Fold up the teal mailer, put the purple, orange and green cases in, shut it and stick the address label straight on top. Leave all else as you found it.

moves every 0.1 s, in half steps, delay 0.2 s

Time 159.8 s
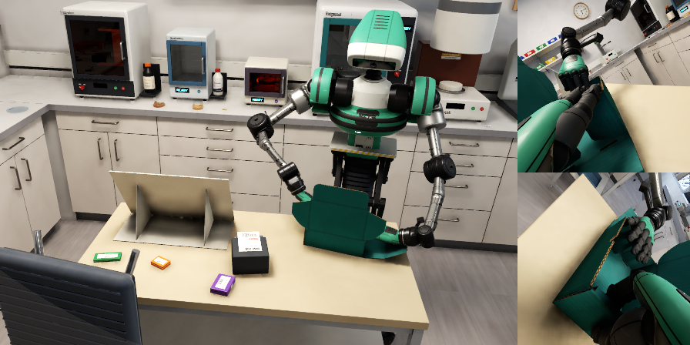C526 R556732610493596474596500473005t515537624i523557624m507556624r490544556l478541551e508671702 L609743600454582533578555472028t551394574i527357597m504346602r482355597l461378586e681687642

R502532494 Lt503505507
R501534496 Lt505506507l496505505
R501536496 Lt501504506l496504504
R501536496 Lt499504506l497504503
Lt498503506l497504504
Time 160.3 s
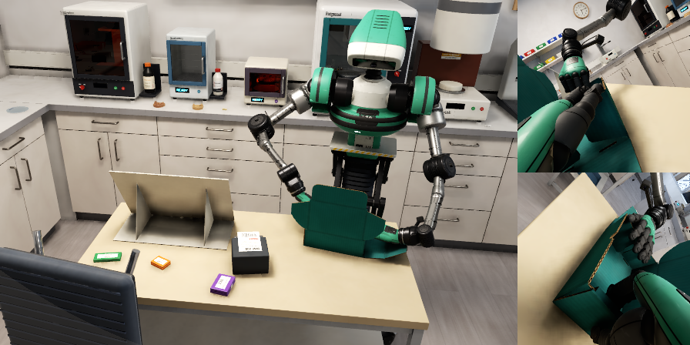C526 R556734609493596473596499473004t516536624i523556623m507555623r490544555l478541551e508672702 L609743600454583533579555472029t554396575i527357597m504346602r482355597l459379587e680686642

R501536498 Lt498503506
Lt498503506
Lt496502505l498505505
Ll498504504
Ll497504504
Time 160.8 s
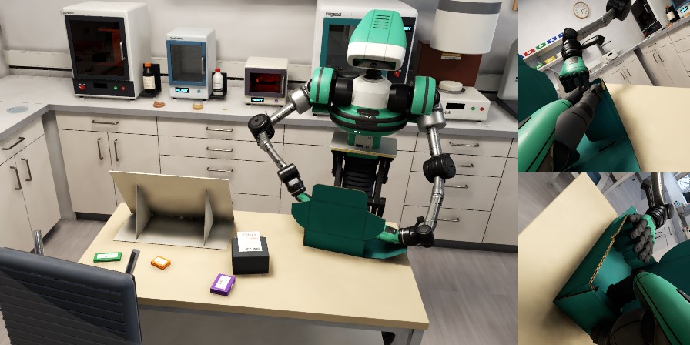C526 R556734609493596473596500473004t515536624i523556623m506555623r490544555l478541551e508672702 L609743600454582533579555472028t551395575i527357597m504346602r482355597l459377585e680687642

Ll497504504
hold
Rt501516494i499497499m499496498r500500501 L503534499
R501530496t500506498i500499499m500499499 L508514501
R501524496t500499500i500501500m500501500 L519492500
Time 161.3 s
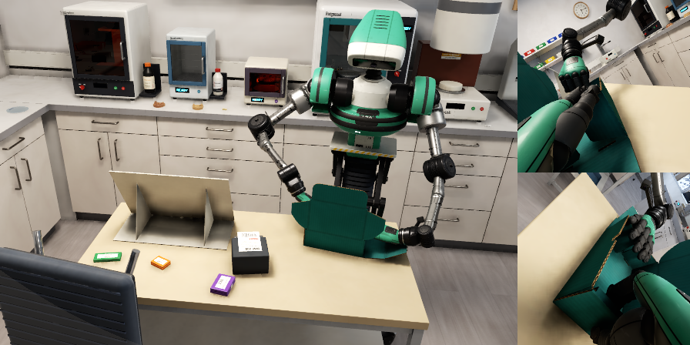C526 R556734609493596473596500473005t515536624i523556623m506555623r490544555l478541551e508672702 L609743600454583533579555472027t548394574i527357597m504346602r482355597l460377585e680687642

R499518497i500502500r500500501 L539480497t502503505
R498508499t500500499i500503501m500503501 L560474492t503503503
R497484501t500500499i500503500m500503500 L574470490t504502501l501498498
R498454499t500496500i501506501m500506501r500499502l500500501 L572472490t505499496l502496496
R499432497t500489500i501513501m500512501r500497503l500499501 L549482494t506498495l502496496
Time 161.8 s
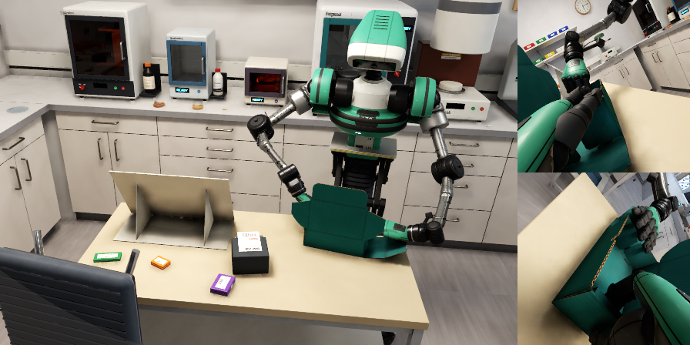C526 R556733609493596474596500473011t516532624i523558623m506558623r490544555l478541551e508672702 L621738599457583535581553475031t550398580i527357597m504346602r482355597l458381589e692687644

R500428500t500486500i500517501m500516501r500499505l501498505 Ll502498498
R510438497510510497500i500512501m500512501r500497505l501499503
R522452493519520494500i500505501m500507501r500499506l500499502
R546476485524526494500l500500502
R562500482524526494500r500501503
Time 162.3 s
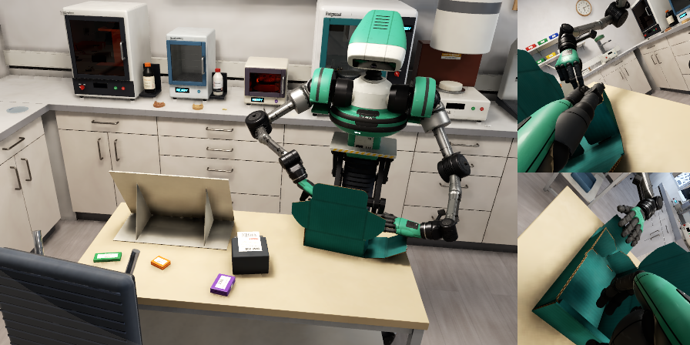C526 R558717609494598481594499467042t515518624i524576625m506575625r490540562l478540555e506667700 L627736599457583536581553475030t555396575i527357597m504346602r482355597l460377585e695686645

R564516482524528494500r500500502
R550518486522526493500r500500502l500500502
R529512491515518495500
hold
R500500500l501500501
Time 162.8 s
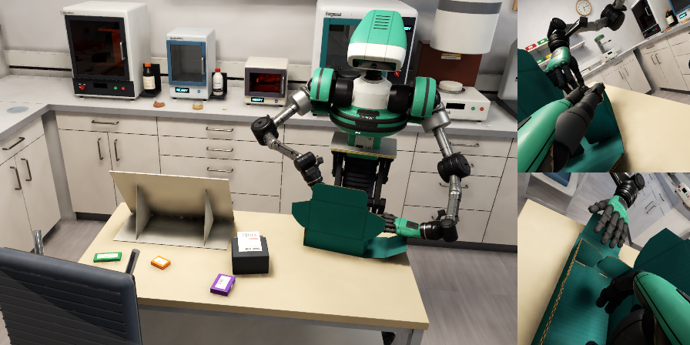C526 R571719606498600501585502447043t515517624i524576625m506576625r490540566l478539558e513671690 L627736599457583536581552475030t555396575i527357597m504346602r482355597l460377585e695686645

hold
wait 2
R499500502
hold
R501500503
hold
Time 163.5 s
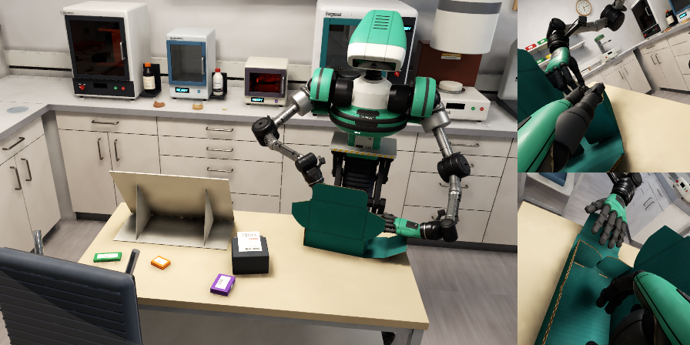C526 R571719606498600501585502447043t515517624i524576625m506576625r490540566l479539559e513671690 L627736599457583536581553475030t555396575i527357597m504346602r482355597l460377585e695686645

hold
hold
L502466501
L502432501e533486501
L502414501
L502420501
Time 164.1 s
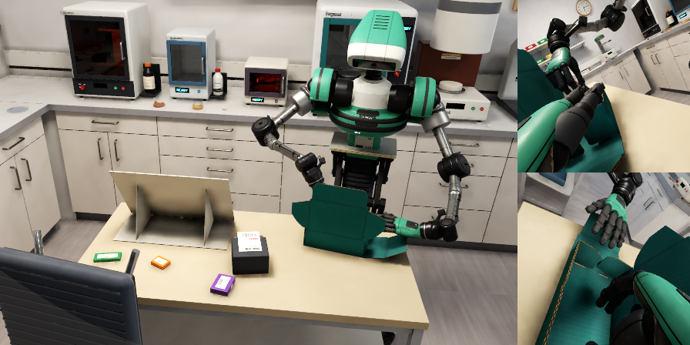C526 R571719606498600501585502447043t515517624i524576625m506576625r490540566l479539559e513671690 L627731599457583536581552475030t555396575i527357597m504346602r482355597l460377585e698685645

L502448501
hold
hold
hold
Lt503502500i500501502m500501500
